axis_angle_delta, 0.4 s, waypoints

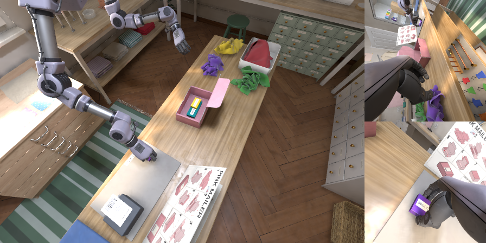R 340 -614 824, 0 0 -100, 86 -51 0, 45, tips 15 15 125, 23 75 125, 5 75 125, -12 42 57, -27 39 53. L 526 82 937, 62 -8 -78, 11 99 -2, 30, tips 15 -24 124, 23 -70 125, 5 -69 125, -13 -70 122, -33 -70 110. Base. Camera 543 -892 1669, -3 50 -87, 100 3 -2

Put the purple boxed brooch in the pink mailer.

right position: 0.6 1.4 5.8; gripper: 3.0; thumb: 0.1 1.5 -0.2; index: -0.1 -0.8 -0.1; middle: 0.0 -0.8 -0.2; ring: 0.0 0.1 -0.1; little: 0.0 0.1 -0.2
left gripper: 3.1; thumb: 0.0 0.0 0.0; index: 0.0 0.0 0.0; middle: 0.0 0.0 0.0; ring: 0.0 0.1 0.0; little: 0.0 0.0 0.0
base: 0.0 0.0 0.0
